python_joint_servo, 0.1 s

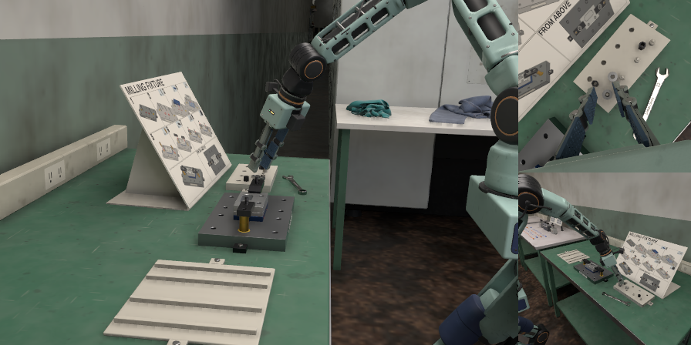R joints 61 37 50 109 -70 35 -112, 560 -249 70, 37 -26 -89, -58 -81 0, 34. Torso joints 322. Base. Camera 413 1092 387, 11 -96 -25, -99 -12 3
arm.servo_j([1.066, 0.654, 0.875, 1.907, -1.219, 0.611, -1.953])
arm.gripper.move(0.034)
torso.move(0.322)
base.move(0.000, 0.000, 0.000)

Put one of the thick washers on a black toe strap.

arm.servo_j([1.042, 0.672, 0.843, 1.911, -1.259, 0.595, -1.926])
arm.gripper.move(0.033)
